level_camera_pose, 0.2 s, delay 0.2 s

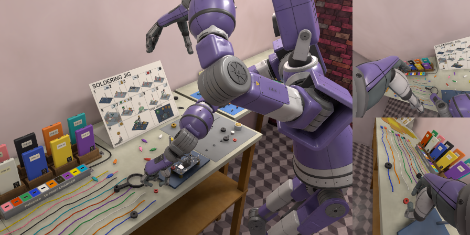R -54 860 916, 0 100 0, -100 0 -8, 11, tips 18 28 107, 17 65 108, 6 43 74, -10 40 66. L -7 336 948, 0 100 0, 98 0 -19, 96, tips 15 12 123, 21 -106 124, 4 -106 125, -13 -107 122. Base. Camera 877, 1 52 85, 100 -3 0
R487715479500600500400500492011t500500500i500500500m500500500r500500500 L498584487500600500598500481096t500500500i500500500m500500500r500500500 B500500500

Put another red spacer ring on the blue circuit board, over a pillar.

R487720478498600500400498492012
